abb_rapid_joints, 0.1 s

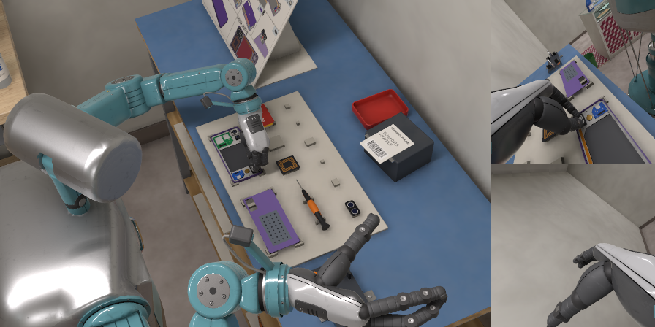R joints 4 103 62 124 47 -84 154, 439 -427 600, 98 15 15, 15 -99 -4, 96, tips 15 -12 123, 21 106 124, 4 106 125. L joints 55 46 -39 95 94 -87 -49, 474 222 33, -9 -1 -100, -8 100 0, 0, tips 15 -39 125, 16 -58 126, 6 -44 69. Torso joints 261. Base. Camera 171 -765 1305, 17 61 -78, 92 -38 -9
T_ROB_R: MoveAbsJ [4.3,103.2,61.6,123.9,47.3,-84.2,154.4], vmax, fine, tool0;
T_ROB_R: g_MoveTo 96.0;
T_ROB_R: Set_thumb [15.0,-12.0,123.1];
T_ROB_R: Set_index [21.2,105.6,124.3];
T_ROB_R: Set_middle [4.0,106.3,125.3];
T_ROB_L: MoveAbsJ [55.0,46.4,-38.6,95.0,93.7,-86.7,-48.9], vmax, fine, tool0;
T_ROB_L: g_MoveTo 0.0;
T_ROB_L: Set_thumb [14.5,-39.0,124.6];
T_ROB_L: Set_index [16.3,-57.9,125.9];
T_ROB_L: Set_middle [6.2,-43.9,68.8];
Set_torso [261.3];
Set_base [0.0,0.0,0.0];

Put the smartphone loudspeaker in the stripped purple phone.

T_ROB_L: MoveAbsJ [54.7,46.3,-38.7,94.9,93.4,-86.4,-49.2], vmax, fine, tool0;
T_ROB_L: g_MoveTo 0.1;
T_ROB_L: Set_thumb [15.1,-43.5,123.3];
T_ROB_L: Set_index [16.3,-53.9,124.7];
T_ROB_L: Set_middle [6.1,-43.8,69.0];
